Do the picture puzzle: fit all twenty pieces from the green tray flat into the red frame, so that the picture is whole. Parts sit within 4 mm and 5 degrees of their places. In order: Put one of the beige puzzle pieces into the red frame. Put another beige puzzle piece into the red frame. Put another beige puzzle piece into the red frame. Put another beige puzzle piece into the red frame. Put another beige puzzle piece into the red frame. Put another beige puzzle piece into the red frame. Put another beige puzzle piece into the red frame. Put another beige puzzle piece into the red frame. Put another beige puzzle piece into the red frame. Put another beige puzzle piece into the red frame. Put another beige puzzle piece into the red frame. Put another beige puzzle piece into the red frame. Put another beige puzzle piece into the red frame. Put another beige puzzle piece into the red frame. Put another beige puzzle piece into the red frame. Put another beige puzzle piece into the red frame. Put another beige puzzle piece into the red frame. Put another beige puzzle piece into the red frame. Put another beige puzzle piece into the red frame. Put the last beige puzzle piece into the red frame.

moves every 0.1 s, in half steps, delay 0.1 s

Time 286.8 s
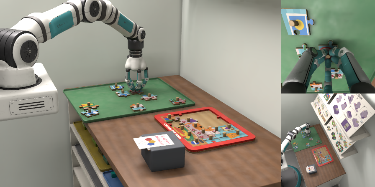C520 R495664706500600499582500442016t500484647i515495647m510514646r491513647l484495646e449559625

Rt500505500i495502500m497496500r504495500l504501500
Rt500502500i495502500m498496500r501499499l505502500
Rt500500499i500500499m500499500l505502500
R498494496l506502500
R498488496t500508496i489503494m494492495r507490494l509503494
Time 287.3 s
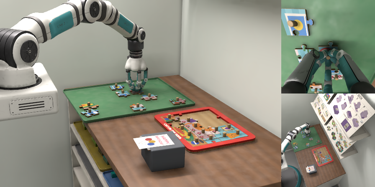C520 R495664706500600500582500442010t500487647i512496648m508511647r492511648l488496648e449559625

R504474494t500514493i480506489m489485489r512483489l517505488
R511458486t500514493i480506489m488484489r512483489l517505487
R526452467i481506488m489485489r512484488
R547462443500498500500
R564478423l516505489
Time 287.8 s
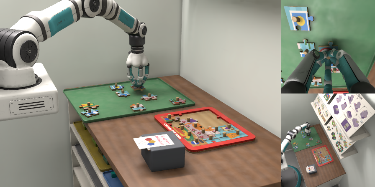C520 R498657703500600500582500442007t500489647i511496647m507510647r493509647l490497647e450553623

R569490419
R569496419
R570496420
R569498419500498500500
R569496419
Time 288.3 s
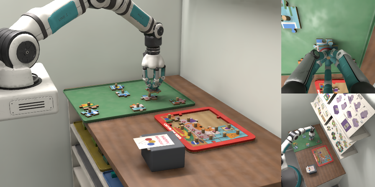C520 R516654683500600500582500443007t500489647i511496647m507510647r493509647l490497647e458544613

R569496419
R569498419
R569498419
R569498419
R570496420
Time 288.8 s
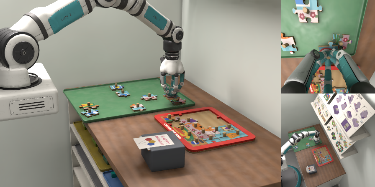C520 R535654662500600500583500444007t500489647i511496647m507510647r493509647l490497647e467542603

R570496420500498500500
R569498419
R566500418
R567498419
R570496420
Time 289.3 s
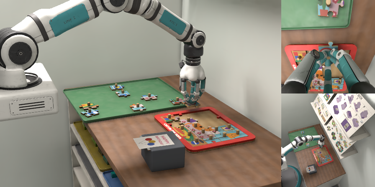C520 R554654640499600500583501444007t500489647i511496647m507510647r493509647l490497647e476545593

R569498419
R569498419499498498500
R563504426
R555514435
R538522452
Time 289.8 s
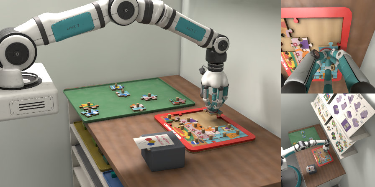C520 R572654620500600500584500445007t500489647i511496647m507510647r493509647l490497647e485555583

R519526475
R505520493
R499508498
hold
hold
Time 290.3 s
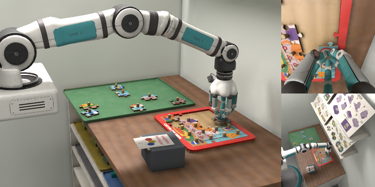C520 R578660614500600500584500445007t500489647i511496647m507510647r493509647l490497647e488563580

hold
R497500499
R496502500500502500500
R496506500
R497508499500502500500
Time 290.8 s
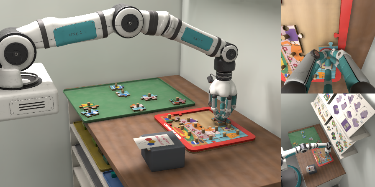C520 R578660614500600500583500444007t500489647i511496647m507510647r493509647l490497647e488563580

R498510496
R500510496
R500506496
hold
hold
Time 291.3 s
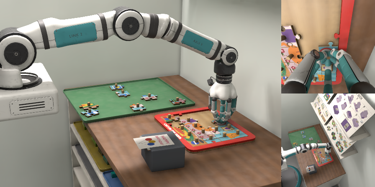C520 R578663613500600499583500444007t500489647i511496647m507510647r493509647l490497647e488565580

R499498498t500510494i485505491m492489492r509488491l512504492
R499500498t500503498i495502497m497496497r503496497l504501497
Rt500499500i501500500m500501500r500501500l500499500
hold
Rt500499500m501500500r500501500l499500500
Ri501500500m501500500
R497496499t500497499i502499499m502502499r498502499l497499499
R496490497t500493499i506498499m504506499r496506499l494498499
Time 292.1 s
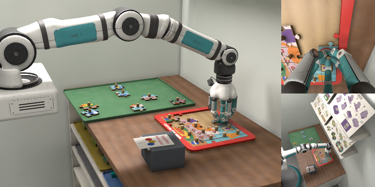C520 R578663614500600499583500444011t500487647i513496648m508512647r492511648l488496647e488565580

R498482496i507498499r495506499l493498500
R497474499502498499500i505499500m502503500r497504500
R481464507502488499500i502499500
R460458518500476500500l499500500
R430468535500462500500
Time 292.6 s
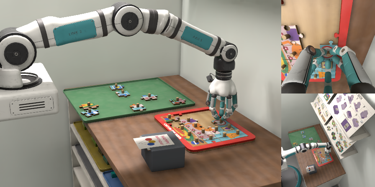C520 R577659614500600500585500447024t500480646i519494646m512516646r488516646l481494647e487559580

R407484547500450500500
R396494552500446500500
R396496552499446503500
R396498552499444503500
R395498550501444502500
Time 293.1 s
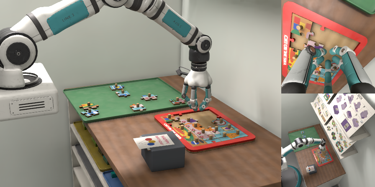C520 R553654626500600500599500488024t500480646i519494646m512516646r488516646l481494646e476538586

R395498550500446500500
R396496552500446500500
R396498552501444502500
R396498552501444502500
R395498550501446502500
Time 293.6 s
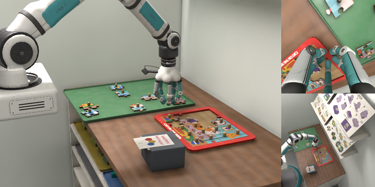C520 R526654641501600500592500539024t500480646i519494646m512516646r488516646l481494646e463526593

R400498550501446502500
R411504542501450502500
R428508534500456500500
R453514521500468500500
R472514512501478502500
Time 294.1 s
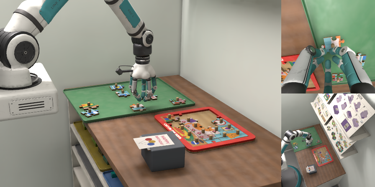C520 R501656653500600500564500577024t500480646i519494646m512516646r488516646l481494646e452521600

R488510504
hold
R499498498500500500500
hold
R499502498t500501500i499501500m499499500r501499500l501500500
R499520498t500504500i496502500m497496500r503496500l504501500
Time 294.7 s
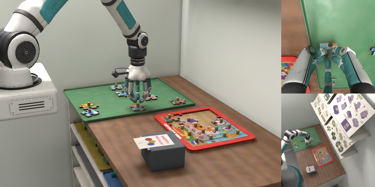C520 R498658655500600500556500583024t500480646i519494646m512516646r488516646l481494646e451522602

R498538496
R498528496t500504500i495501500m497496500r503496500l505502500
Rt500504500i495501500m497496500r503496500l505502500
Rt500504500i495501500m497496500r503496500l505502500
R499496498t500504501i495502500m497496500r503496500l505502500
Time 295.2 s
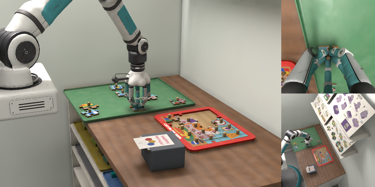C520 R497664655500600500556501583013t500485646i514495647m508512647r491512647l486496647e453525603

Rt500504501i495502500m499499500r504495500l506502500
Rt500503498i494502496m496495496r504495496l506502496
R499492498t500509493i485505490m491487490r509487490l515505490
R501484497500498500500t500515488i477507482m486480483r514481482l522507482
R509466491500488500500t500516489m486480483r514480482l523507482
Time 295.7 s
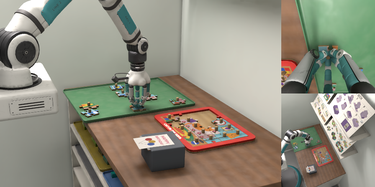C520 R497663655500600500556500583008t500488647i511496647m507509647r493509647l489497647e452525603

R521454483500476500500i477508483m486481484r514481483l522507483
R547458465500462500500t500515491r514482484l522507484
R573472445500450500500
R589486436500446500500
R590494435500444500500
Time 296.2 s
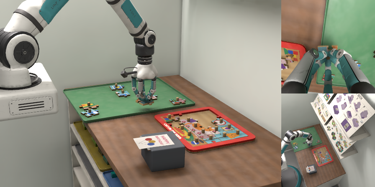C520 R507655648500600500532500595006t500488646i511496646m506509646r494508646l490497646e455521597

R589498436500444500500
R590498435500444500500
R590496435499444498500
R590498435499444498500
R590498435500442500500
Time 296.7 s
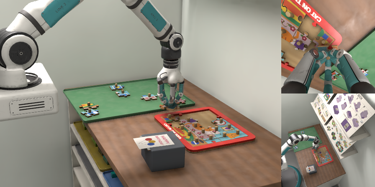C520 R532654631499600500481500598006t500488646i511496646m506509646r494508646l490497646e466526589

R590498435502442499500
R590498435501444497500m487482485r513482484l522506484
R589500436499446498500
R577510444499448498500
R560520454500454500500
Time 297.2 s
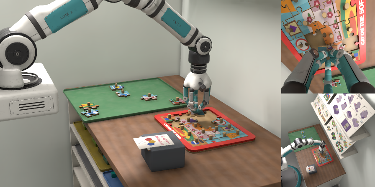C520 R557654615499600500434500575006t500488646i511496646m506509646r494508646l490497646e478536581

R533524472500466500500
R514524488501478497500
R503514496501490497500
hold
hold
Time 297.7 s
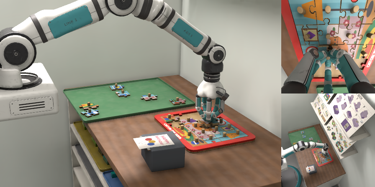C520 R565660608500600500416500554006t500488646i511496646m506509646r494508646l490497646e483545578

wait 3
R497498499
hold
hold
Rt500515490i477507483r513482485l522505485
hold
hold
R497502499500504500500
R496506502500508500500
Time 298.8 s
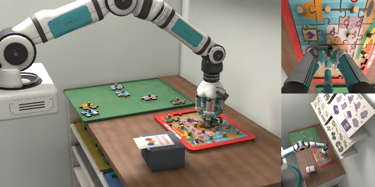C520 R565660608500600500416500555006t500488645i511496646m506509646r494508646l490496646e483545578

R496510502
R497510499
R498510496
R501508497
R499504498
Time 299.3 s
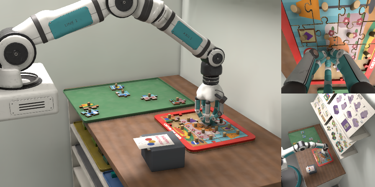C520 R565663609500600500418500558006t500488645i511496646m506509646r494508646l490496646e483546578

R499500498
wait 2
Rt500512493i482506488m490486490r510486489l517504489
Rt500504498i494502497m497495497r504495497l506502497
R499500498t500499500i501500500m500501500r500501500l499500500
hold
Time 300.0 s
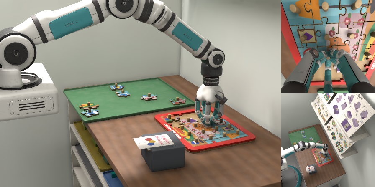C520 R565664609500600500418500558007t500488646i511496646m507509646r493508646l489496646e484547579

Rt500499499m500500499r500500499
Ri500500499m500500499r500500499l500500499
Rt500497499i502499499m502502499r498502499l498499499
R499496498t500494501i507498500m504506500r495506500l493497500
R499490498t500494501i507498500m505506500r495507500l492497500
R499482498t500497501i505499501m503504501r497505501l495498501
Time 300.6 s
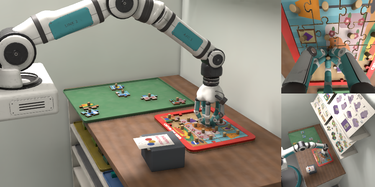C520 R565664609500600500418500558018t500482646i516494646m510513646r490513646l484495646e484547579

R495474498r499502501l498500501
R479464504
R458458510500496500500i499500500
R430466517500494500500i499500500
R407482524500492500500
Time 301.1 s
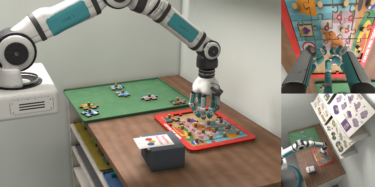C520 R559656610500600500417500556024t500480646i519494647m512516646r488516647l481494647e480539579

R395494528500492500500
R393498527500490500500
R393498527501490502500
R393498527501492502500
R395498528501492502500
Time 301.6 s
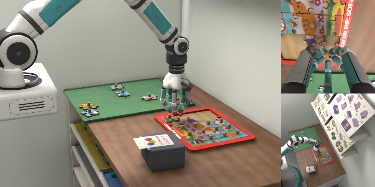C520 R531654618501600500413500549024t500480646i519494647m512516646r488516647l481494647e467523582

R395498528500490500500
R394498526500490500500
R394498526499492503500
R394498526499492503500
R394498526501492502500
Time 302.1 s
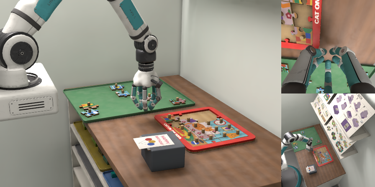C520 R503655626500600499409501542024t500480646i519494647m512516646r488516647l481494647e454513586

R393498527501490502500
R395498528501490502500
R395498528500492500500
R394498526500492500500
R393498527501490502500
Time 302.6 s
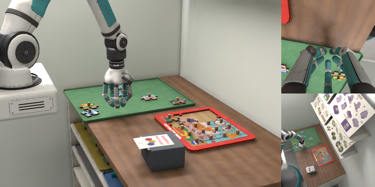C520 R475654634501600499406501535024t500480646i519494647m512516646r488516647l481494647e440507590

R396500525501490502500
R408502521501492502500
R424508518501494502500
R448514513501496502500
R470516506501496502500
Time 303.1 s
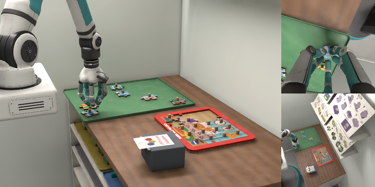C520 R451656640501600499404501528024t500480646i519494647m512516646r488516647l481494647e429505594

R487510502
hold
hold
R501522497t500501500i498501500m499499500r501498500l502501500
R498542496t500504500i495502500m497496500r503496500l505502500
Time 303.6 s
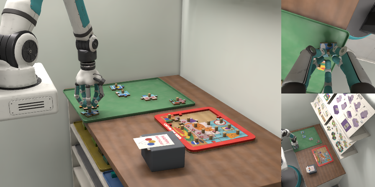C520 R449658641500600500404500526024t500480646i519494647m512516646r488516647l481494647e428506596

R498532496i495502500r503496500l506502500
Rt500504500i494502499m497496500r504495499l506502499
Rt500504500i494502499m497496500r504495499l506502499
R499496498t500504500i495502500m497496500r503496500l506501500
Rt500504500i499500500m497496500l505501500
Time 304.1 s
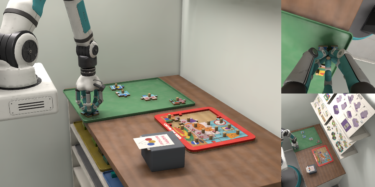C520 R448664640500600500404500526012t500486646i512496647m508511647r492511647l488496647e430509600

Rt500505500i500500499m499499499r500500499l500500499
R499492498t500501499i496501498m498498498r502497498l504501498
R501484497500502500500t500507496i487504493m493490493r507490493l513504493
R512466496500516500500t500512491i479507487m487482487r513482487l521507486
R526454494500534500500t500517489i475508483m484479483r515479483l526509482
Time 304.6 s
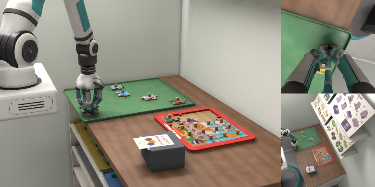C520 R449661641500600500404500528008t500488646i511496647m507510647r493510647l490496647e429508599

R556458492500556500500m485480483
R586472488500572500500t500515490i476509483
R603486487500578500500
R605496486500580500500
R605498486499580498500
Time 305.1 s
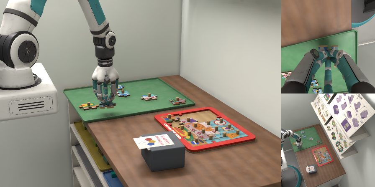C520 R469654638499600500436499577006t500489646i511496647m507509647r493509646l490497647e435506592

R605498486499580498500
R606498487499580498500
R605498486499580498500
R605498486499578498500
R605498486500578500500
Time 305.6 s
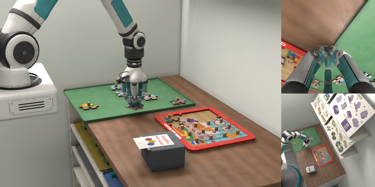C520 R497654635500600500505500600006t500489646i511496647m507509647r493509646l490497647e448512591

R605498486502580499500
R605498486501580497500
R603498487499580498500
R603498487499580498500
R605498486499580498500
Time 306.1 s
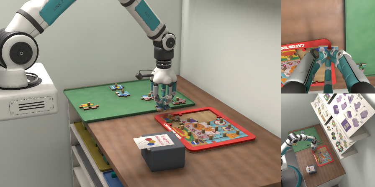C520 R525654632499600500571501570006t500489646i511496647m507509647r493509646l490497647e462522589

R605498486501580497500
R605498486501580497500
R605498486502580499500
R605498486500580500500
R603500487499578498500
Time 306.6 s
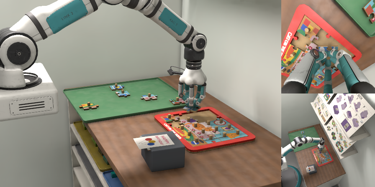C520 R554654629499600500600501503006t500489646i511496647m507509647r493509646l490497647e475538587

R589510489501572497500m486479483r515481484l525509482
R571518489501564497500
R544524494501548497500
R519522497501532497500
R504512498
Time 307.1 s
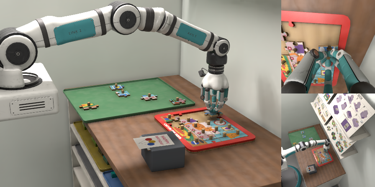C520 R573659627499600500586500449006t500489646i511496647m507509647r494509646l490497647e485561586

R499504498500504500500
R499498498500500500500
hold
Rt500515491i477510483m485480483l525508481
hold
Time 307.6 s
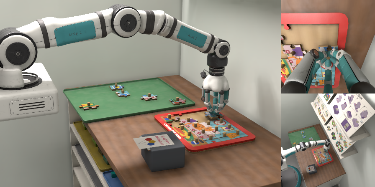C520 R573660627500600500584500445006t500489646i511496647m507509647r494509646l490497647e485564586

R498500496t500515490i476508483r514480483l525508482
R496502497500502500500
R496506497
R496510497
R498510496
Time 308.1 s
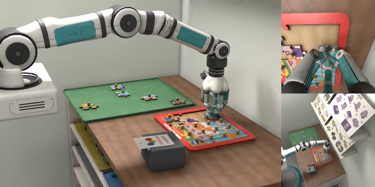C520 R573661627500600500583500445006t500489646i511496647m507509647r494509646l490497647e485564586

R499508498
R499506498
hold
hold
hold
R498498496t500508495i487505492m492489492r508489492l513505492
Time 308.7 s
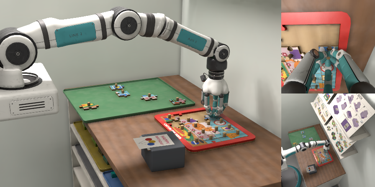C520 R573663627500600500583500445007t500489646i511496647m507509647r493509646l490497647e486566587

R498500496t500499500i500501500m500499500r500499500l500501500
Ri501500500m500501500r500501500l499500500
Rm500501500r500501500
Rt500500499i500500499m500501499r500501499l500500499
Rt500499499i500500499r499501499l499500499
R499498498t500495499i504498499m503504499r497504499l495499499
R499494498t500492500i507498499m505506499r495506499l491497499
R499486498t500494501m504505500r496505501
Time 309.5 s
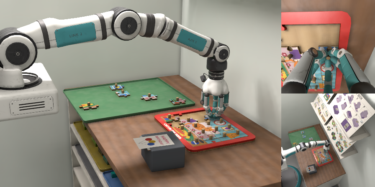C520 R573664626500600500583500445013t500486645i513495647m509512646r492511646l487496647e486566587

R498476496i504499501m502503501r498503501l496498500
R489468505t500500501i501500501
R476460519500502500500
R457462539m499499500l501501500
R437476556
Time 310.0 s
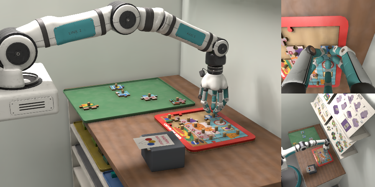C520 R571657629500600500583500444025t500480647i519494647m512517647r488516647l481493646e484560587

R423490570
R419496574500502500500
R419496574
R420496572
R420498572
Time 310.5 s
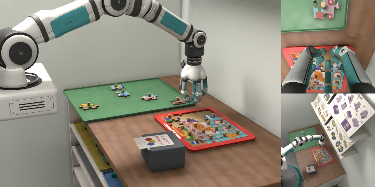C520 R552655647500600499582499443024t500480647i519494647m511516647r488516647l481494646e475547596

R420498573
R419498574503502501500
R420496573
R420498572500502500500
R420496573
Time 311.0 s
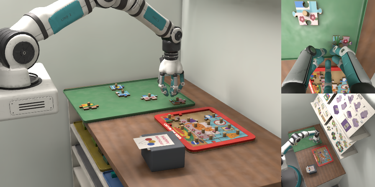C520 R530655667500600500582500442024t500480647i519494647m511516647r488516647l481494646e465543605

R425500569
R435506557
R452512542
R470514526
R483512511
